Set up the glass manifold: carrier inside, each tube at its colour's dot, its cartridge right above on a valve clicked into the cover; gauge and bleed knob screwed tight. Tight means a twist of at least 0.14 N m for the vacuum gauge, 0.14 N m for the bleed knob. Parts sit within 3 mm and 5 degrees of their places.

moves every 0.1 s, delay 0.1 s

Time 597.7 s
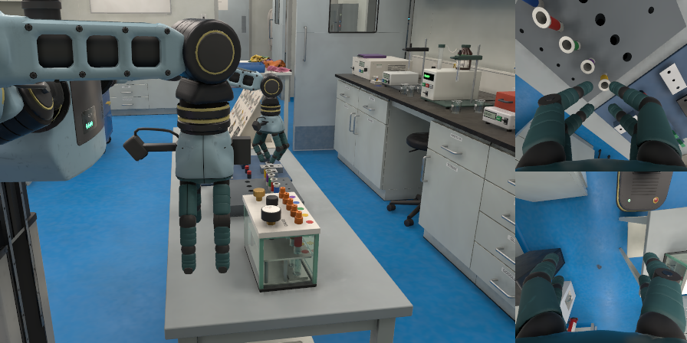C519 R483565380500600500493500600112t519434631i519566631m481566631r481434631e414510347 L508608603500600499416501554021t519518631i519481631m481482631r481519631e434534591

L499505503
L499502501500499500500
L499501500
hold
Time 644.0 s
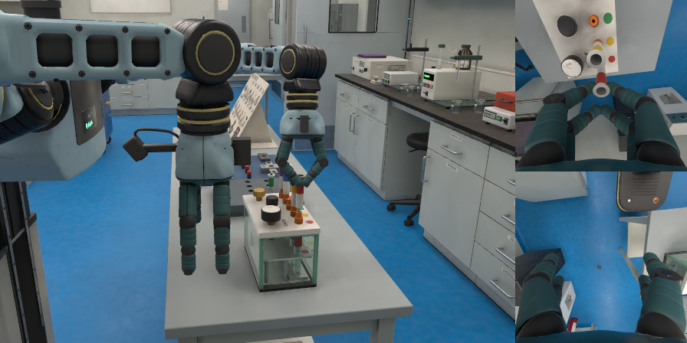C519 R483565380500600500493500600112t519434631i519566631m481566631r481434631e414509347 L519577463500598479600500501009t519513631i519487631m481493628r481507628e471526535

hold
L499501501
hold
L499503501
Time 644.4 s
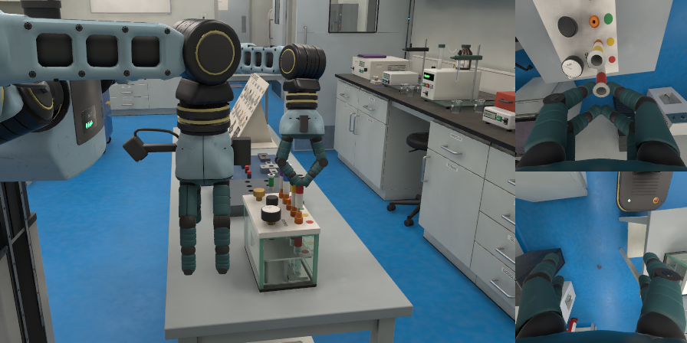C519 R483565380500600500493500600112t519434631i519566631m481566631r481434631e414509347 L519577463500598479600500501009t519513631i519487631m481493628r481507628e471526535

L498503502e501498498
L498504502
L499505501
L499505501
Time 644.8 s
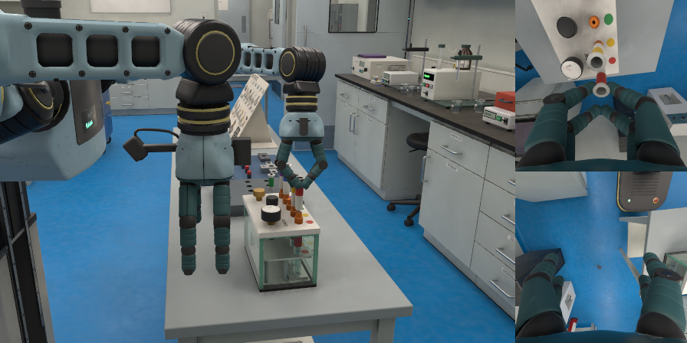C519 R483565380500600500493500600112t519434631i519566631m481566631r481434631e414509347 L519578463500598479600500501009t519513631i519487631m481493628r481507628e471526535

L499505501
hold
hold
hold
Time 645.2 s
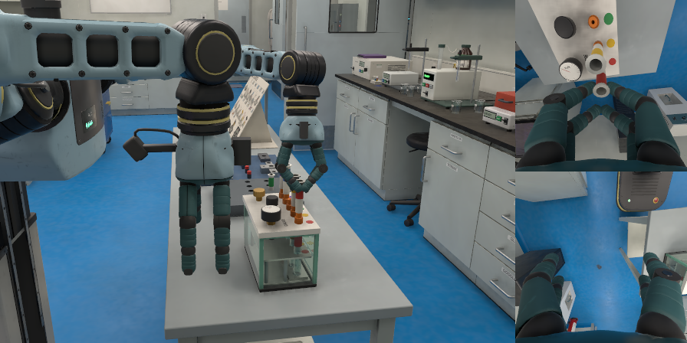C519 R483565380500600500493500600112t519434631i519566631m481566631r481434631e414509347 L519580463500598479600500501009t519513631i519487631m481493628r481507628e471527535

Lt500496499i500507498r500498500
Lt500499500i500502500m500501500r500499500
Lt500501500i500499500m500499500r500501500
Lt500503500i500497500m500497500r500503500
Lt500505500i500495500m500495500r500505500
Lt500507500i500493500m500490502r500509502
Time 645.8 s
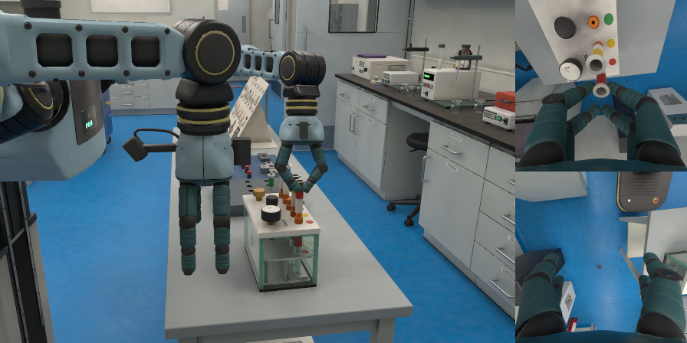C519 R483565380500600500493500600112t519434631i519566631m481566631r481434631e414509347 L519580463500598479600500501014t519515631i519485631m481492628r481509629e471527535

Lt500505500i500495500m500490502r500510502
Lm500492502r500508502
Lm500495501r500505501
L499493501m500497501r500503501
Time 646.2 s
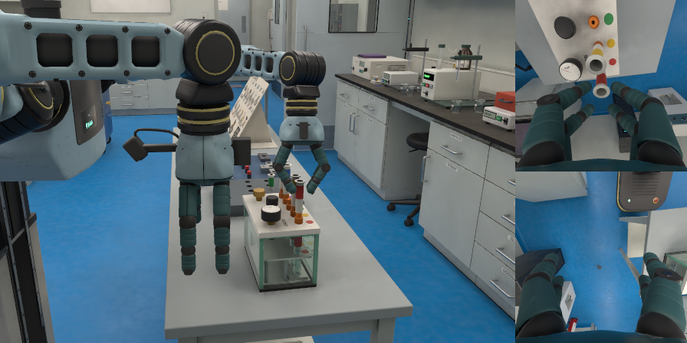C519 R483565380500600500493500600112t519434631i519566631m481566631r481434631e414509347 L519580463500598479600500501025t519521631i519479631m481483630r481518630e471527535

L499484501
L498469503500498499500
L498459508500496499500m500499500r500501500
L497455521499494498500
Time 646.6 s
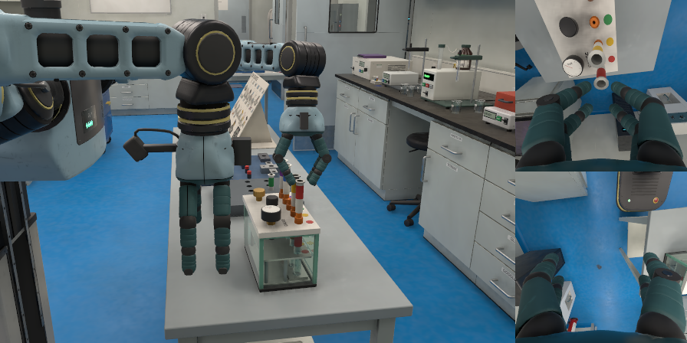C519 R483565380500600500493500600112t519434631i519566631m481566631r481434631e414509347 L519574463501598479600500502025t519521631i519479631m481480631r481520631e471525535

L497460536498491497500e493481534
L496475555498488497500e487488553
L495491569497485496500e481498566
L495507577496483496500e474507572
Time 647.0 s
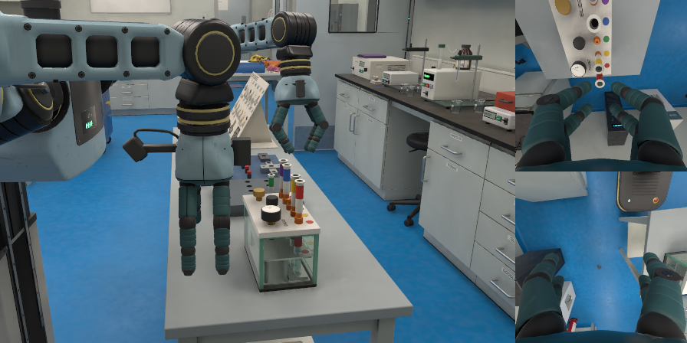C519 R483565380500600500493500600112t519434631i519566631m481566631r481434631e414509347 L518562476507597478599496513025t519521631i519479631m481479631r481521631e469519546

L494518580495481496500e467514572
L494527580495480496500e460516568
L494532579494479495500e455518562
L494535578493479495500
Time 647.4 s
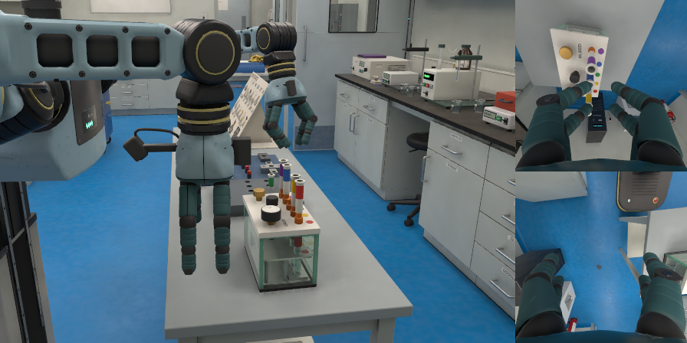C519 R483565380500600500493500600112t519434631i519566631m481566631r481434631e414509347 L517568501518595475593492535025t519521631i519479631m481479631r481521631e458522570

L494535578492478495500
L494535578492478495500
L494535578492479495500
L494535578491480496500
